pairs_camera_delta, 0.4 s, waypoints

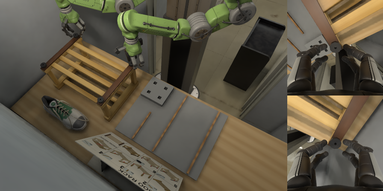R -376 -352 1151, 5 49 87, -100 -4 8, 40, tips 18 -28 147, 18 28 147, -18 28 146, -18 -28 146. L -45 -170 1031, 5 49 87, -45 -77 46, 40, tips 19 28 147, 18 -28 147, -18 -28 146, -18 28 146. Base. Camera 1024, -4 -49 -87

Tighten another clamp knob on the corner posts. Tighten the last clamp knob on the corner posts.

R: position x=-15 y=+5 z=-2 rotation rx=-2.4 ry=-26.3 rz=-46.0 grip=+1 thumb thumb_x=+0 thumb_y=-1 thumb_z=+0 index index_x=+0 index_y=+1 index_z=+0 middle middle_x=+0 middle_y=+0 middle_z=+0 ring ring_x=+0 ring_y=+0 ring_z=+0 | L: position x=-13 y=-8 z=+5 rotation rx=-2.3 ry=-26.5 rz=-45.9 grip=-1 thumb thumb_x=+0 thumb_y=+0 thumb_z=+0 index index_x=+0 index_y=+0 index_z=+0 middle middle_x=+0 middle_y=+0 middle_z=+0 ring ring_x=+0 ring_y=+0 ring_z=+0 | base forward=+0 left=+0 turn_left=+0.0
